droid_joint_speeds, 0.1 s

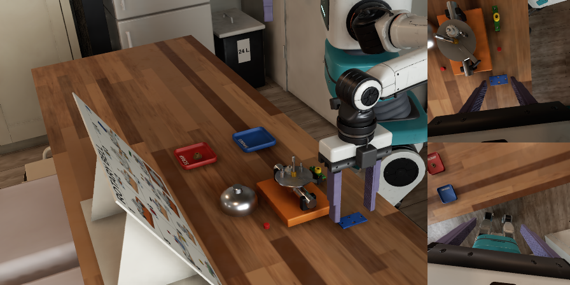R joints 133 10 -86 93 -47 98 -92, 304 19 1166, 0 0 -100, 0 -100 0, 128. L joints 67 126 -75 98 -77 84 -92, 158 656 946, 0 0 -100, -90 -43 0, 68. Torso joints 338. Base. Camera 310 1528 1616, 11 -86 -50, -99 -7 -9

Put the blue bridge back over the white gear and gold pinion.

[0.00, 0.00, 0.00, 0.00, 0.00, 0.00, 0.00, 0.00, 0.01, -0.03, -0.18, 0.02, -0.03, -0.18, 0.00, 0.47, 0.000, 0.000, 0.000, 0.00]
